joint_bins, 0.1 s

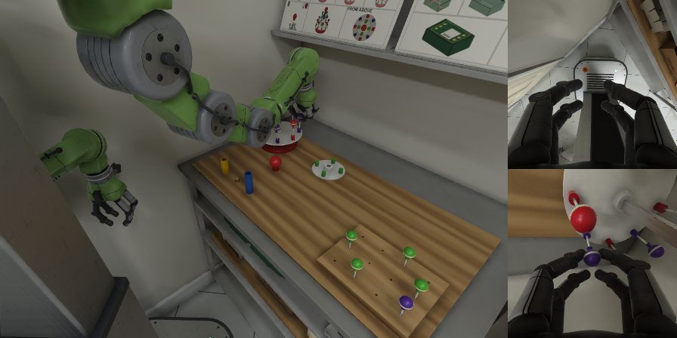R joints 31 36 9 64 158 101 70, 662 -496 132, 45 -8 -89, 60 76 23, 17, tips 18 -16 146, 18 17 147, -18 11 145, -18 -11 145. L joints -39 -55 55 101 44 -125 173, 241 69 25, 0 0 -100, 0 -100 0, 29, tips 18 23 147, 18 -22 146, -18 -22 146, -18 23 146. Torso joints 734. Base. Camera -320 -386 619, 80 7 -60, 5 -100 -6

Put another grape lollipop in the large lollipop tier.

128 128 128 128 128 128 127 4 128 127 128 128 129 128 128 128 128 128 128 128 128 128 128 128 128 128 128 59 128 128 128 128 128 128 128 128 128 128 128 128 128 128 128 128
